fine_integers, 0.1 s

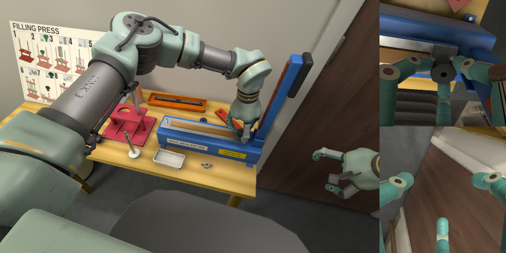R 452 -292 988, 40 13 -91, 91 2 41, 80, tips 0 -48 147, 42 24 147, -42 24 147. L 528 -34 973, -3 -11 -99, 71 -70 6, 29, tips 0 22 146, 18 -12 146, -21 -10 146. Base. Head 17 50. Camera 100 20 1476, 61 19 -77, 29 -96 0
45243,-29241,98796,19861,20875,5620,8001,0,-4838,14693,4154,2371,14651,-4162,2352,14674,52786,-3355,97311,28104,11727,-1044,2920,0,2233,14630,1844,-1193,14621,-2121,-1014,14646,0,0,0,2990,8738

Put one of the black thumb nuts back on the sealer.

45258,-29235,98788,19859,20876,5617,8045,0,-4851,14689,4161,2386,14654,-4158,2313,14672,52746,-3304,97138,28145,11647,-1061,3427,0,2533,14630,2144,-1393,14621,-2321,-1214,14646,2,1,-1,2969,8734
